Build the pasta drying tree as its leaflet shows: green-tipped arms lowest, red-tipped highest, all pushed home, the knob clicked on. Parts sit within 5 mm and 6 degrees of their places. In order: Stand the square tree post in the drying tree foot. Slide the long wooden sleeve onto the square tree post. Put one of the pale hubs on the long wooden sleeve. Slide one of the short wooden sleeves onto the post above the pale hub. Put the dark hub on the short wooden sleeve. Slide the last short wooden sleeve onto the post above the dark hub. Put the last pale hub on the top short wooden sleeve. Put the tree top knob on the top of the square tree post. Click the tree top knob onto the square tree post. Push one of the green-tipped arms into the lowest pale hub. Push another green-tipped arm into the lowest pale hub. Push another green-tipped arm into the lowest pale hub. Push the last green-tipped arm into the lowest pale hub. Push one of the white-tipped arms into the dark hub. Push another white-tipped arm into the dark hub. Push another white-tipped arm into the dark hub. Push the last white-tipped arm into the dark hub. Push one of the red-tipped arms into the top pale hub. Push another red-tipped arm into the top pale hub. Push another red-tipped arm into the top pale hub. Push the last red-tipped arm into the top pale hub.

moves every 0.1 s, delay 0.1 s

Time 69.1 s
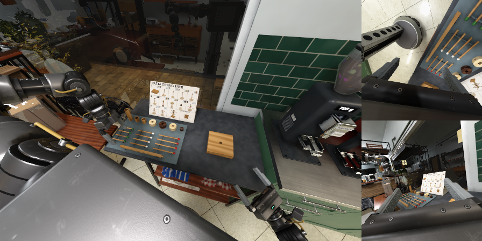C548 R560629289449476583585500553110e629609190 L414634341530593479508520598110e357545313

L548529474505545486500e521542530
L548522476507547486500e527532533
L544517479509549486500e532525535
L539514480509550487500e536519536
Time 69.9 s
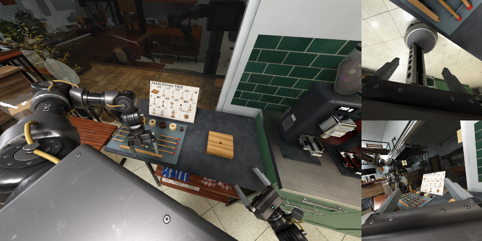C548 R560629289449476583585500553110e629609190 L449651323517590460599485507110e381568340

L506499502509546496500e540485527
L502496507508544497500e540480524
L498494511508542500500e538474521
L494493514507539501500e537473518
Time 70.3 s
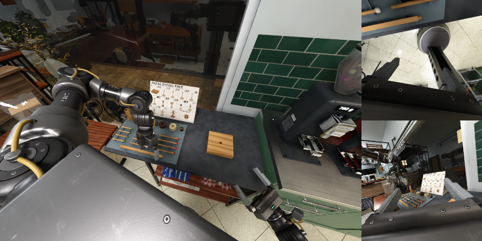C548 R560629289449476583585500553110e629609190 L452650324495595468574482436110e398562351

L491491516507536503500e533473514
L490489518506532504500e529473510
L490488519505529505500e527473508
L489488519504525505500e525474504
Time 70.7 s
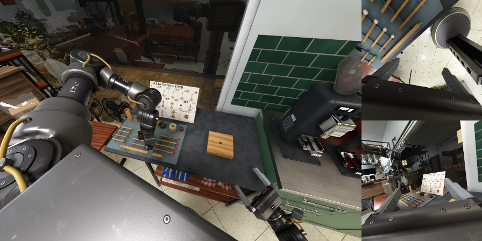C548 R560629289449476582585500553110e628609190 L448647332479596484534492406110e412551357

L489488518504522505500e522476502
L491489515503517505500e518481501
L492490513503514505500e515486501
L494492510502510504500e510488501
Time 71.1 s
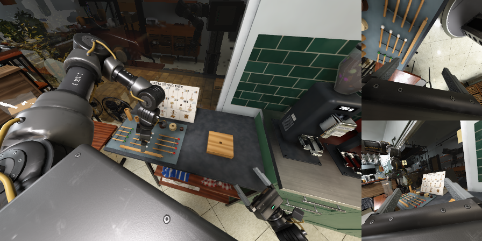C548 R560629289449476583585500553110e629609190 L444641339469595497505498400110e420540359

L496495507501507503500e507491501
L498498503
L499499501
L500499500500500500500
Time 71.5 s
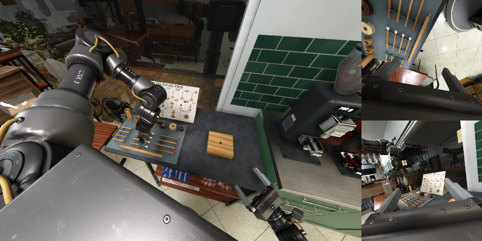C548 R560629289449476583585500553110e629609190 L443640341466594501496500400110e424537359

hold
hold
B500500497
B500500484
B500500466
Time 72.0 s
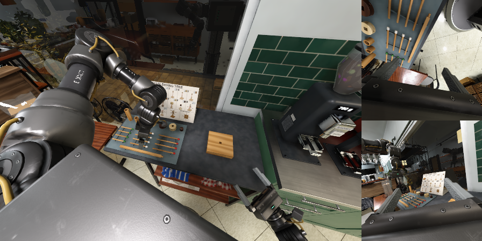C548 R560629289449476583585500553110e629609191 L443640341466594501496500400110e423537358

L502500500 B500500451
R503500498 B500500447
L502499499500501500500 B500500453
B500500468
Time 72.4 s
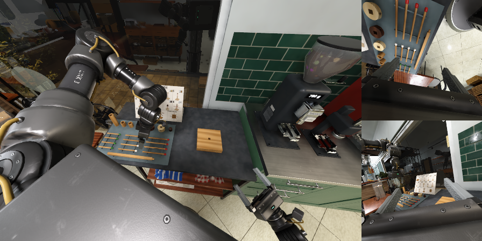C548 R560629289449476583585500553110e629609193 L443640341466594501496500400110e421537357

R497499501 B502500487
L496501501 B512500499
L497501501500499500500 B528500502
B542500501
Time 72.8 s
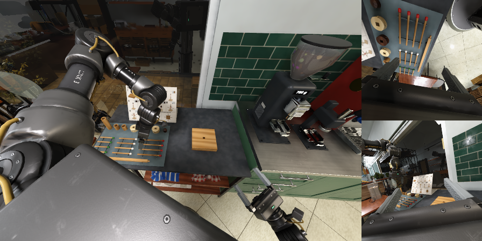C548 R560629289449476582585500553110e629609191 L443640342466594502495500400110e424538359

L505502506 B549500500
B545500500
R500500500 B535500499
B519500500
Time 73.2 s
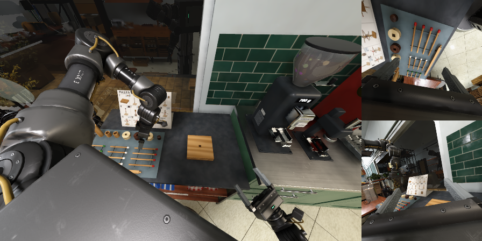C549 R559630288449476583585501553110e626608186 L442640340465594500496499400110e421537354

B506500496
B500500489
B500500485
B500500490
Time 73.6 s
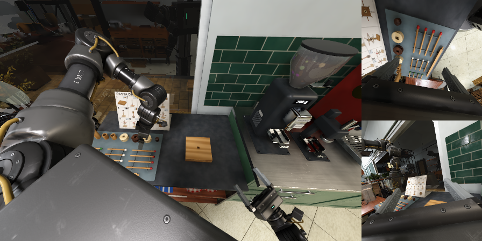C548 R560629289449476582585500553110e630609193 L443640342466594501496500400110e424538360

hold
hold
hold
hold
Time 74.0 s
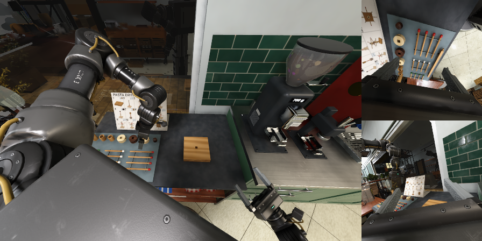C549 R559629289449476583585500553110e628609189 L443640341465594501496499400110e423537358

hold
hold
hold
hold
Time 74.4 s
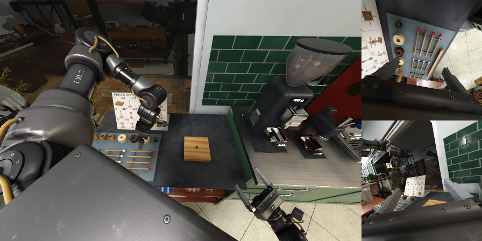C548 R560629289449476583585500553110e628609190 L443640341466594501496500400110e423537359

hold
hold
L494503498499500501492
L487509496499500502471
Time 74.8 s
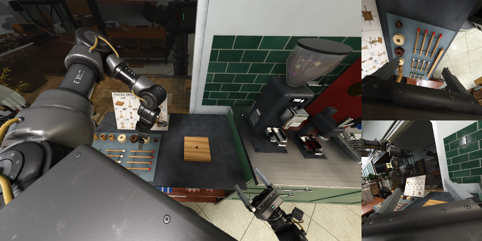C548 R560629289449476582585500553110e629609190 L443640341466594501496500400110e424537359

L476516493498500503500
L466522490496501503460
L455528486495501504468
L449532483496501505468
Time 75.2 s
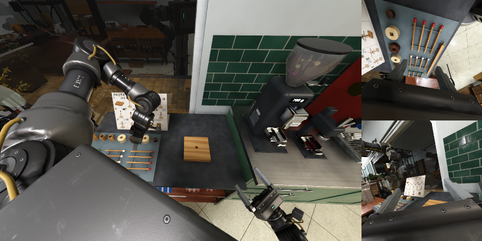C548 R560629289449476583585500553110e628609190 L431648338462592497495495400065e418543358

L448532481497501505500
L448532479499501504495
L450530478501500503500e459532481
L449529476503500503500e455533476
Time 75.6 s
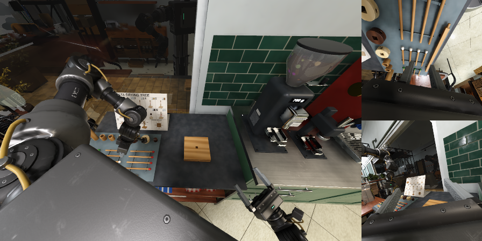C548 R560629289449476583585500553110e628609190 L410661330455589495495491401038e404556354

L449528475504500502500e454530470
L450528474504500502500e451528464
L454526476504500502500e455523462
L459523479503500502500e461516464
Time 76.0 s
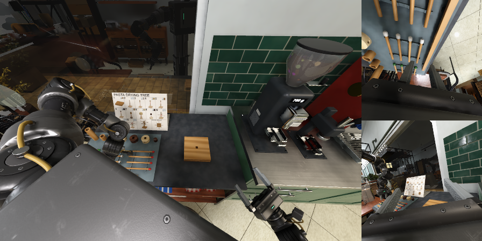C548 R560629289449476583585500553110e629609190 L389674319452588498495496400038e385569342

L466521483503499502500e470511470
L474519487e480507478
L482517491502500500500
L490515495
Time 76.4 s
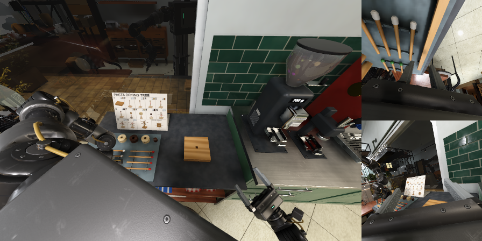C548 R560629289449476583585500553110e629609190 L375682313450586501496499400038e373575330

L496512497
L499508499500500500500e499506497
L501504500
hold
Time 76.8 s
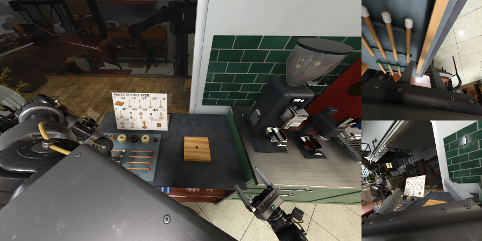C548 R560629289449476583585500553110e629609190 L373687312450586502496500400038e372577328

hold
hold
L500505500
L500512500
L500520499
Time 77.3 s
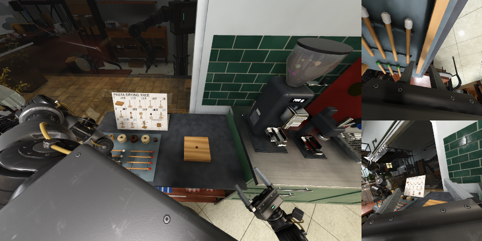C548 R560629289449476583585500553110e629609190 L373688312450587502496500400038e372578328

L501524500
L501520500
L501514500500500499462
L500507500
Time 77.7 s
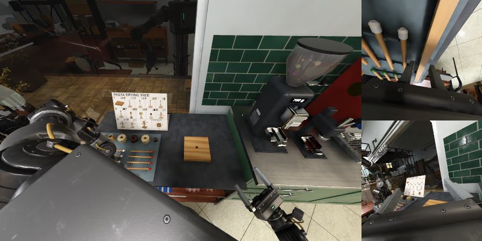C548 R560629289449476583585500553110e629609190 L373695312450586502496500400038e376584329

hold
hold
hold
hold
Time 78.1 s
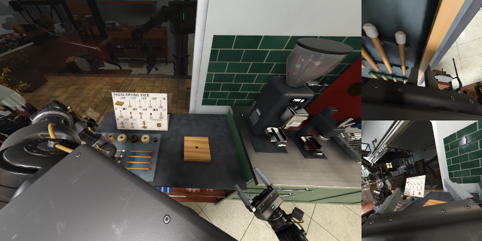C548 R560629289449476583585500553110e629609190 L373698312450587502496500400015e376584329

L500499500
L500495500
L500490500
L502483500
L506476502500500499500
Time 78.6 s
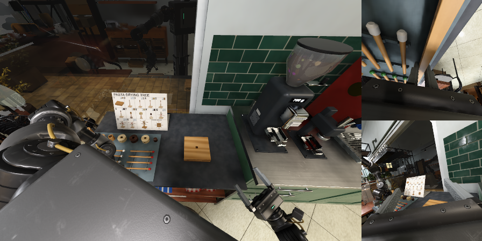C548 R560629289449476583585500553110e629609190 L373696312451587502496500400015e375583329

L516473505500500495500
L528474508500500492500
L542479512499500488500
L554482516499500484500
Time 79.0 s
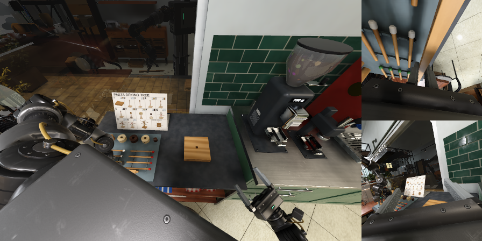C548 R560629289449476582585500553110e629609190 L380686314456590502496500400015e371575328

L561485519499500482500
L566485520499500480500
L566486520499500480500
L566485520499500480500
